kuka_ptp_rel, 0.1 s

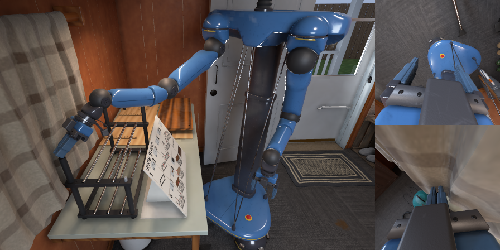R joints 3 63 42 0 -53 0, 908 -256 1116, 79 -4 -62, -5 -100 0, 7. L joints 6 -31 115 0 -83 0, 231 231 713, 0 0 -100, 10 -100 0, 94. Torso joints 676. Base. Camera 1058 438 1549, -65 -56 -50, -65 76 -1

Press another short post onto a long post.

R: PTP_REL {A1 0.02, A2 1.01, A3 -3.00, A4 0.04, A5 1.24, A6 -0.04}
R: GRIP(0.0)
L: PTP_REL {A1 -0.14, A2 0.16, A3 -0.12, A4 -0.03, A5 -0.11, A6 0.14}
